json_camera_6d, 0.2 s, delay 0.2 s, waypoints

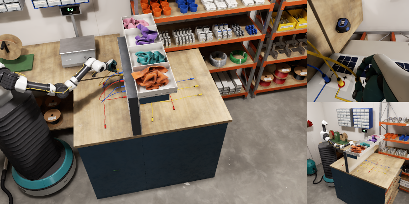R -283 -252 2306, 73 36 59, -19 -72 67, 1, tips 15 36 105, 21 58 108, 7 45 62, -10 44 56, -22 42 51. Base. Camera 1691, -3 -68 -73
{"arm": {"position": [-0.283, -0.252, 2.306], "rotation": [-0.662, 0.594, 0.457, -0.186, -0.721, 0.668], "gripper": 0.001, "thumb": [0.015, 0.036, 0.105], "index": [0.021, 0.058, 0.108], "middle": [0.007, 0.045, 0.062], "ring": [-0.010, 0.044, 0.056], "little": [-0.022, 0.042, 0.051]}, "base": [0.000, 0.000, 0.000]}

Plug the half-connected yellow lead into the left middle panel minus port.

{"arm": {"position": [-0.277, -0.251, 2.306], "rotation": [-0.673, 0.562, 0.481, -0.120, -0.725, 0.678], "gripper": 0.000, "thumb": [0.018, 0.047, 0.100], "index": [0.021, 0.046, 0.101], "middle": [0.007, 0.045, 0.062], "ring": [-0.011, 0.044, 0.055], "little": [-0.021, 0.043, 0.051]}, "base": [0.001, -0.001, 0.000]}
